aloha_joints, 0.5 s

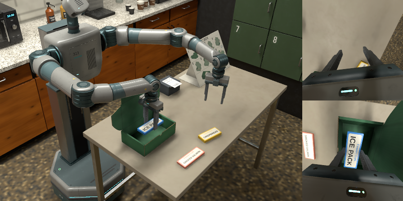R joints 92 10 -97 86 92 -84 -14, 621 30 110, 0 -1 -100, -100 2 0, 58. L joints 93 41 -99 57 96 -86 -53, 750 445 123, -1 0 -100, 92 38 -1, 85. Torso joints 717. Base. Camera 1475 -913 1155, -55 61 -57, 74 67 1
[1.630, 0.722, -1.725, 0.990, 1.672, -1.500, -0.919, 0.67, 1.611, 0.180, -1.686, 1.494, 1.612, -1.474, -0.243, 0.45, 0.717, 0.000, 0.000, 0.000]

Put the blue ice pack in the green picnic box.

[1.628, 0.723, -1.726, 0.995, 1.670, -1.495, -0.918, 0.67, 1.501, 0.153, -1.757, 1.473, 1.510, -1.372, -0.240, 0.43, 0.719, 0.000, 0.000, 0.000]
